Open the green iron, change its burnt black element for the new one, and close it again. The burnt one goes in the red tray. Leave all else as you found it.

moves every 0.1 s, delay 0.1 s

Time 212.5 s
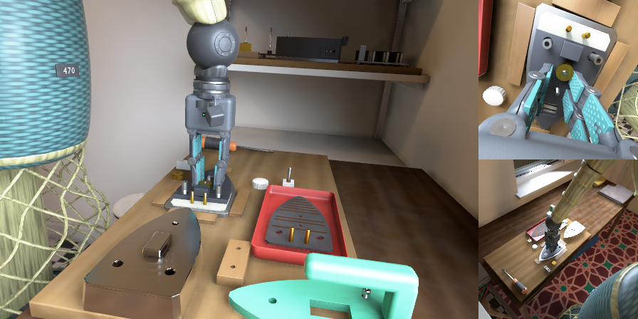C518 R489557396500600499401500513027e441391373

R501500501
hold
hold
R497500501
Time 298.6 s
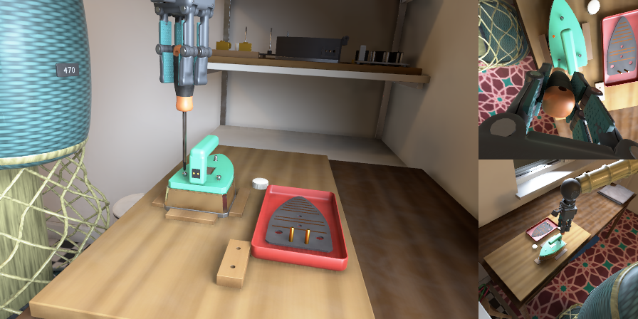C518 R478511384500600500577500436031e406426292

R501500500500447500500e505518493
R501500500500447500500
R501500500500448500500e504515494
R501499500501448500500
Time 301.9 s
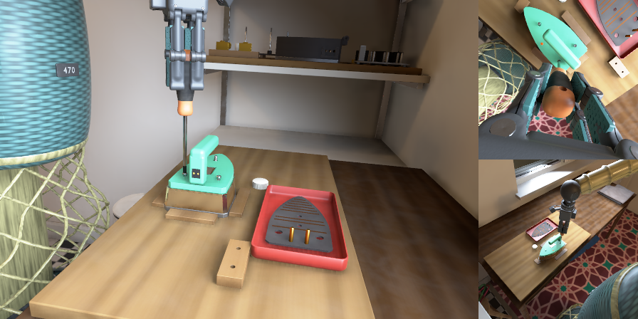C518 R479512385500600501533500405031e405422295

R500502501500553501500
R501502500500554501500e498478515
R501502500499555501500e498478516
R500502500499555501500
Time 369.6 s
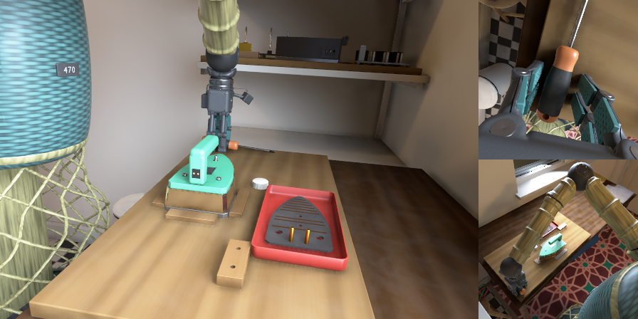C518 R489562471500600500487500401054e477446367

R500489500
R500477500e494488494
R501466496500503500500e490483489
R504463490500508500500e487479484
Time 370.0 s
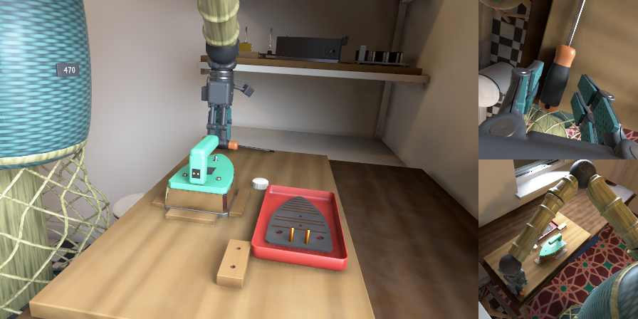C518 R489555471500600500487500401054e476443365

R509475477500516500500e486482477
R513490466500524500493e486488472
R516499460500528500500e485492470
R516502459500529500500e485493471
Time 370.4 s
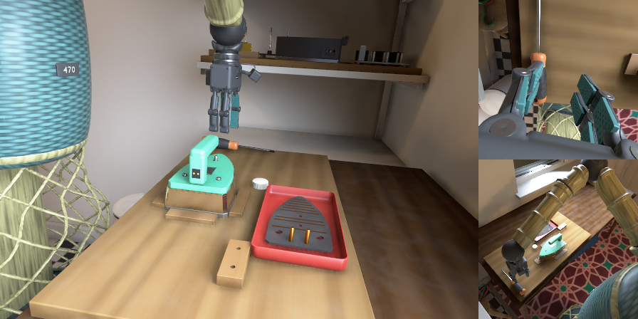C518 R493546460500600500460501408047e470436356

R515502460500529500500e485494473
R516501460500529500500e485494475
R516502460499528500500e485494476
R516502460499528500500e486495478
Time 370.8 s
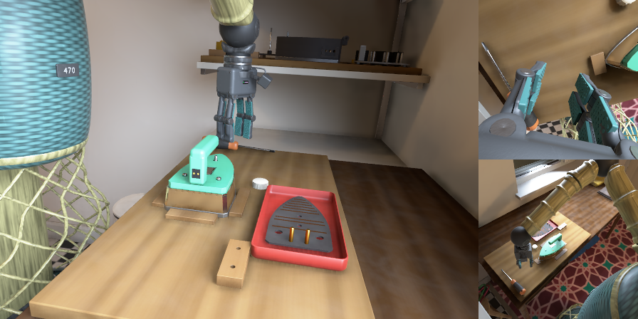C518 R500547442501600501424501435047e463433343

R516502461500529500500e485495478
R516502461500529500500e485495480
R515502460500529500500e485495481
R515502461499528500500e486496482
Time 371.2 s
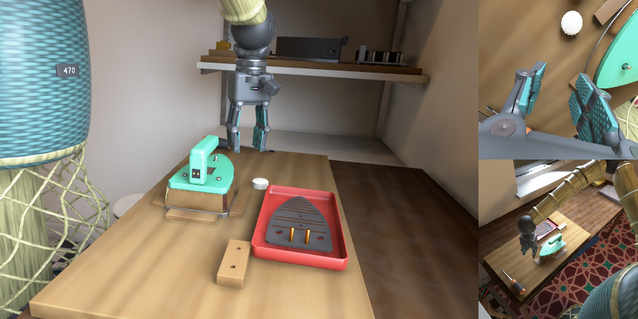C518 R507548424501600501404501473047e457431334

R514503464499526500500e489498485
R513505468499523500500e491499488
R510508477500516500500
R505510487500509500500
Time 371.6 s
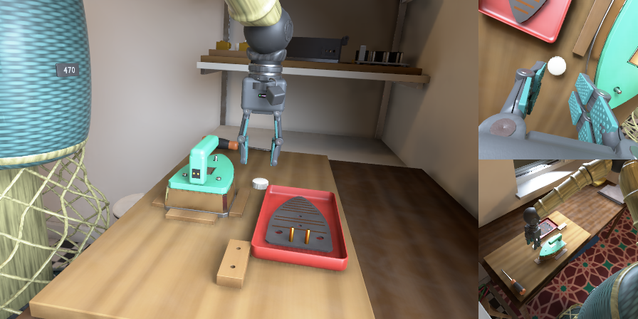C518 R513550409501600500401501510047e451430327

R502507495499504499500
hold
R500500500500500500500
hold
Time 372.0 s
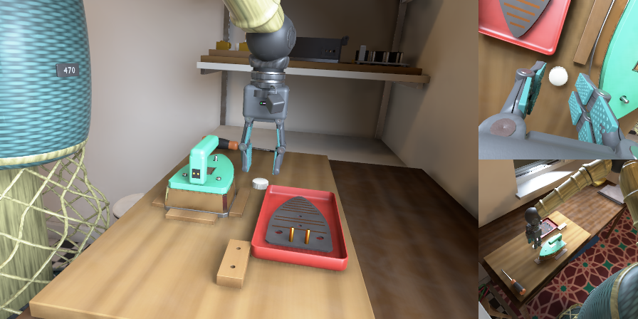C518 R514553407501600500401501516047e451431326

R500500500
R500501501
R500507502
R500514502
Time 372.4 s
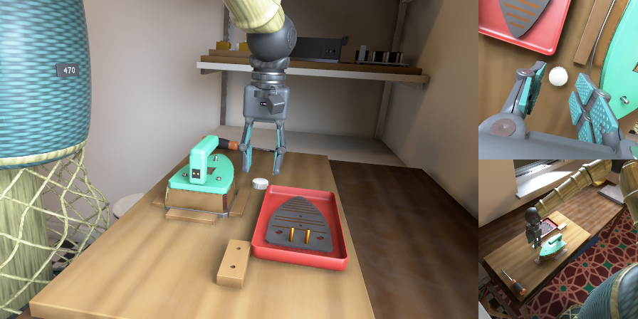C518 R514553407501600500401501516047e451431326

R500519502e508510503
R500518501e507511502
R500512500e505507502
R500505500e502503501
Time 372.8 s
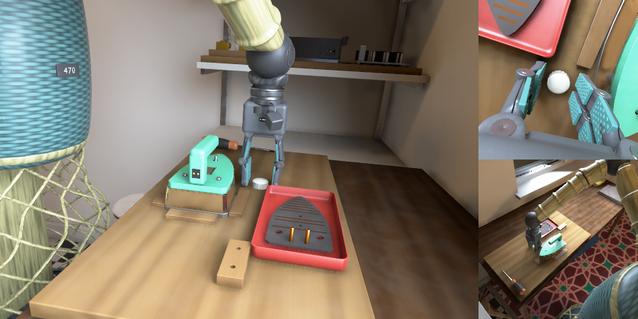C518 R514560407501600500401501516047e454435327

Re501501500
hold
R500500500500500500460
R500501500500500500460
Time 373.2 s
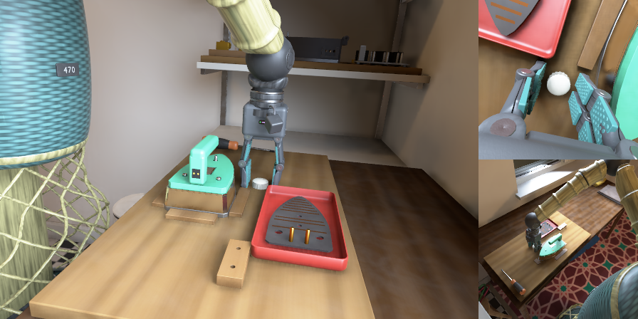C518 R514561407501600500401501516047e455435327

R500500500500500500460
R500500500500500500471
hold
hold
R500495500
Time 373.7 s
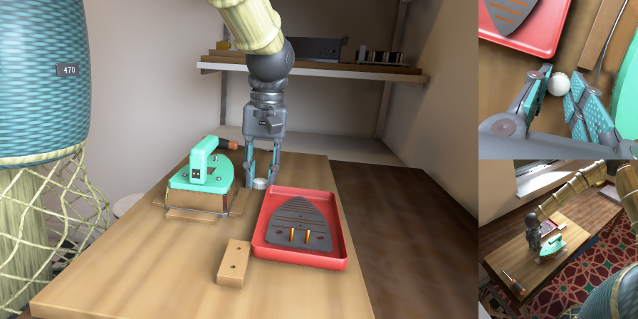C518 R514562407501600500401501516029e455436327

R500488500
R499478501e492490497
R497469501e488485496
R493461500e483480494
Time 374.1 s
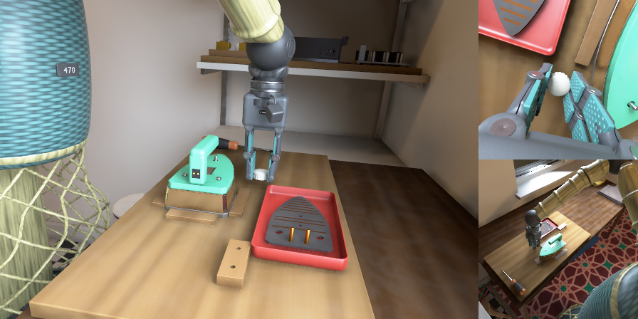C518 R514557407501600500401501516029e453433327

R487457501e479478492
R480458501e477477491
R472462501e475477490
R465468501e474479490
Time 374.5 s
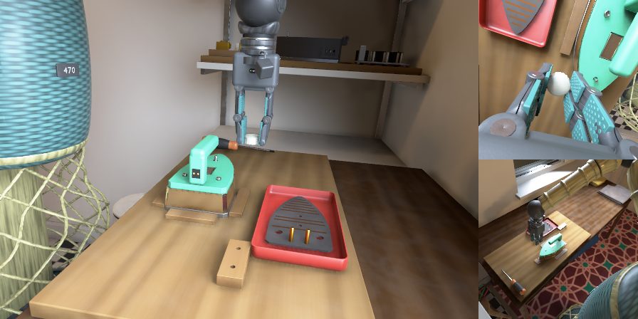C518 R507537407501600500401501516029e444423323

R460473502e473481489
R466491502e483490492
R480518501e501504498
R493536500500499502500e514513503
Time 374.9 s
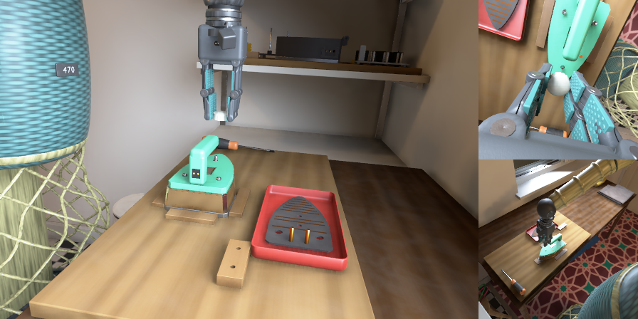C518 R492529408502600500401502516029e433415319

R499538500e517515504
R499529501e514512503
R499518501e509508502
R500510500
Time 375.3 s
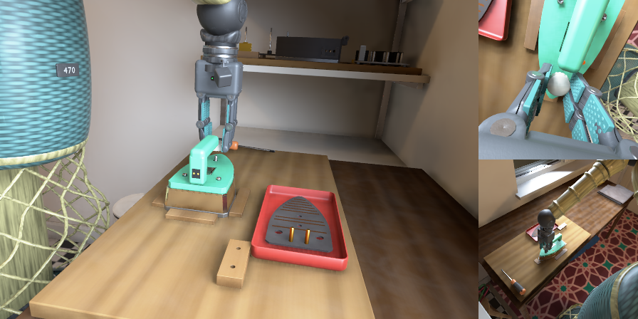C518 R491544408500600500401500515029e439421320

hold
hold
hold
hold
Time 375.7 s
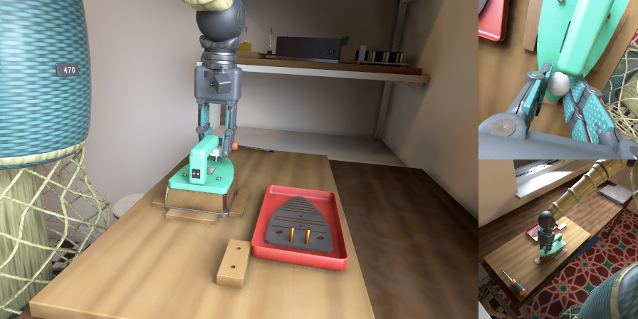C518 R491546408500600500401500515029e441422321

R499501500
R499502500
R500502501
R500503501
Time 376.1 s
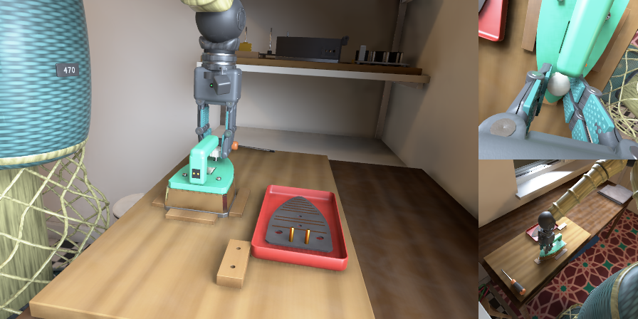C518 R491546408500600500401500515029e441422321

R500504500
R500504500
R500503500
R500502501
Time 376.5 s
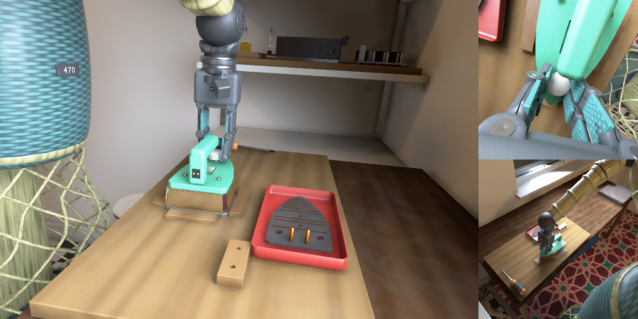C518 R491548408500600500401500515029e442423321

hold
hold
hold
R500503500
R500507500
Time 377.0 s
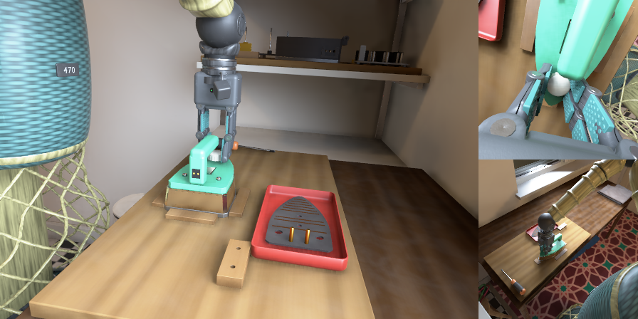C518 R491548408500600500401500515029e442423321

R500509501
R500512501e505508499
R500512501501500500500
R500511501
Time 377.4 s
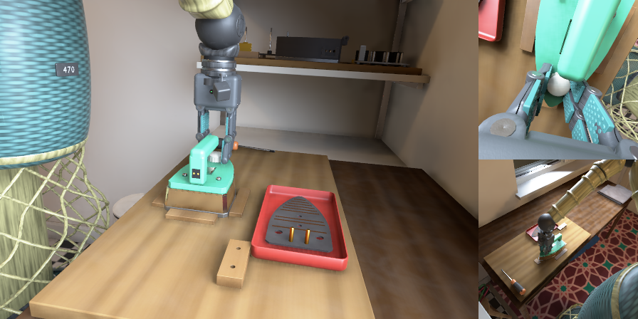C518 R491549408500600499401501515029e442423322

R500506501
R500502501
R500499501
R500496501
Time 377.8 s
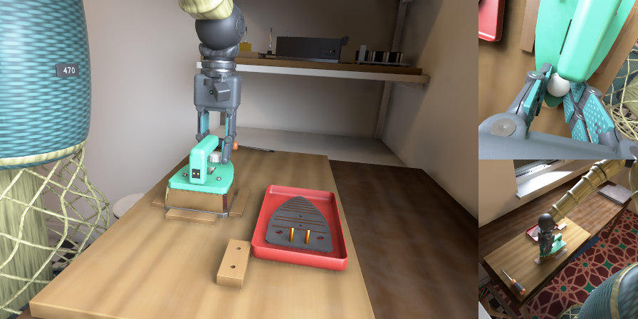C518 R491549408500600500401500515029e442423321

R500494500
R500495500
hold
hold
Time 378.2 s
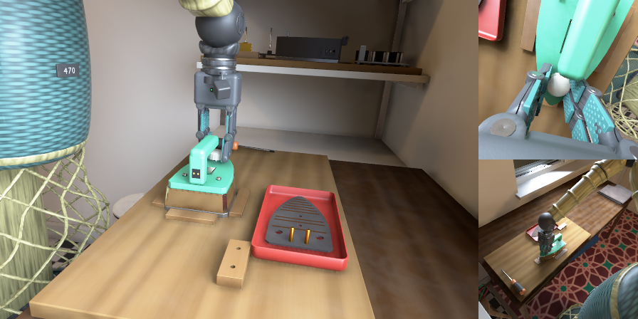C518 R491548408500600501401500515029e441423321

R500500501
R500503501
R500506501e503504499
R500506500e503506498
R500504500
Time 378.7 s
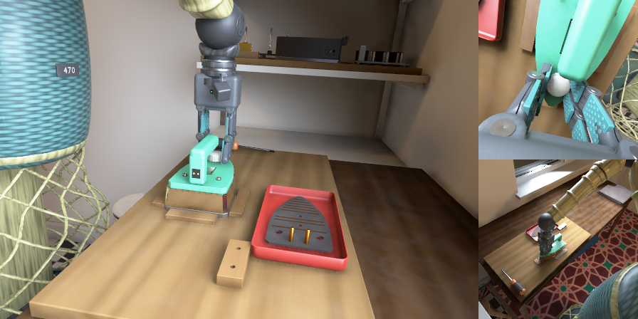C518 R491549408500600500401500515029e442423321

hold
hold
R500504500500500500517
hold
hold
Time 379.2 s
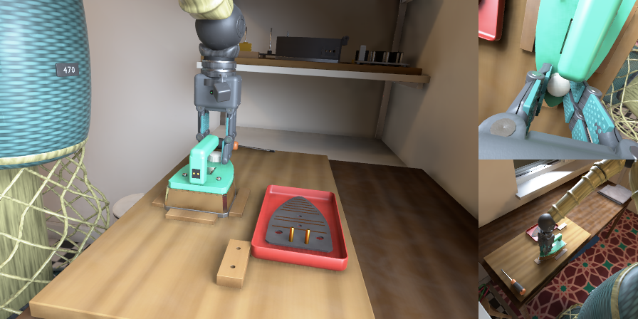C518 R491549408500600500401500515030e442423321

hold
R499496500
R499485500
R499470501e485488495
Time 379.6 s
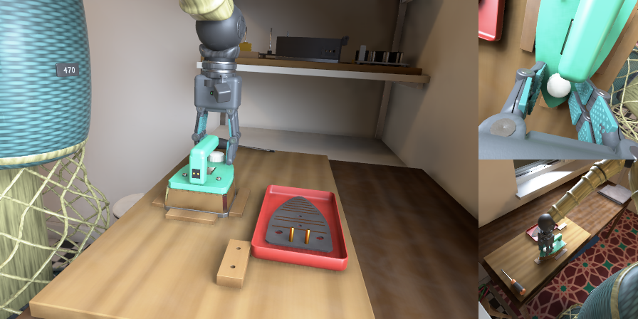C518 R491549408500600500401500515046e442423321

R499458501e480485493
R493452502e477480494
R482452506e474477495
R473456510500500501540e474477497
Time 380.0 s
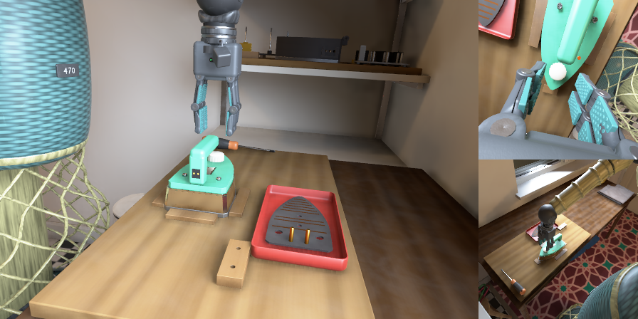C518 R490532408501600500401501515046e434416319

R471461510500500501540e475479498
R473469509500500501540e479483499
R478480508500500501528e486488500
R486490505e492494500
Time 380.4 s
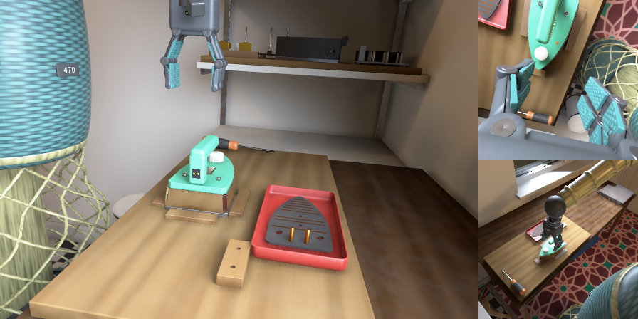C518 R478515413501600501401501515086e423407318

Re497498500
R499499501
R500500501500500500500
hold
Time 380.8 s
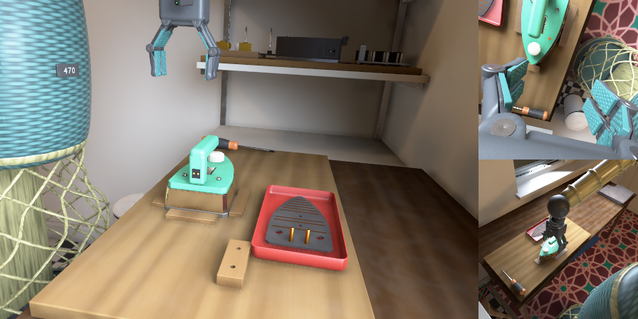C518 R474513414500600501401500515090e420405318

R500500500
hold
hold
hold
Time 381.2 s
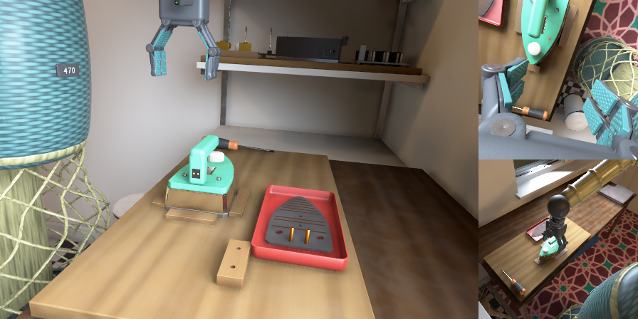C518 R474513414500600501401500515090e420405318

hold
hold
hold
hold
